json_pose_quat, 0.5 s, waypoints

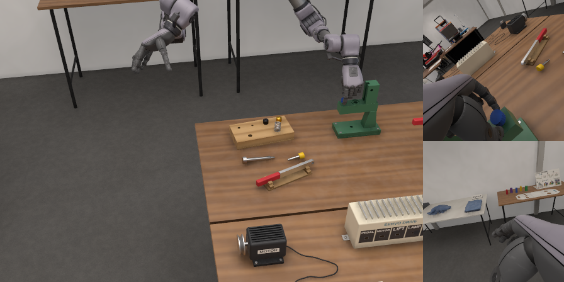R 722 -307 497, 69 -13 -71, -27 -96 -9, 96, tips 15 -12 123, 26 105 124, 5 106 125, -16 106 122, -40 102 103. L 535 450 172, -1 0 -100, -100 9 1, 11, tips 13 -30 124, 22 -68 126, 5 -44 67, -11 -40 59, -27 -38 55. Base. Camera 2187 -235 1330, -78 6 -62, 11 99 -4
{"right": {"position": [0.722, -0.307, 0.497], "rotation": [0.011, 0.914, -0.144, 0.379], "gripper": 0.096, "thumb": [0.015, -0.012, 0.123], "index": [0.026, 0.105, 0.124], "middle": [0.005, 0.106, 0.125], "ring": [-0.016, 0.106, 0.122], "little": [-0.040, 0.102, 0.103]}, "left": {"position": [0.535, 0.450, 0.172], "rotation": [0.004, 0.673, -0.740, -0.001], "gripper": 0.011, "thumb": [0.013, -0.030, 0.124], "index": [0.022, -0.068, 0.126], "middle": [0.005, -0.044, 0.067], "ring": [-0.011, -0.040, 0.059], "little": [-0.027, -0.038, 0.055]}, "base": [0.000, 0.000, 0.000]}

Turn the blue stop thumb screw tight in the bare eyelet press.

{"left": {"position": [0.533, 0.448, 0.172], "rotation": [-0.001, 0.972, -0.237, -0.001], "gripper": 0.014, "thumb": [0.015, -0.027, 0.124], "index": [0.022, -0.066, 0.125], "middle": [0.005, -0.044, 0.073], "ring": [-0.011, -0.040, 0.066], "little": [-0.027, -0.038, 0.059]}}
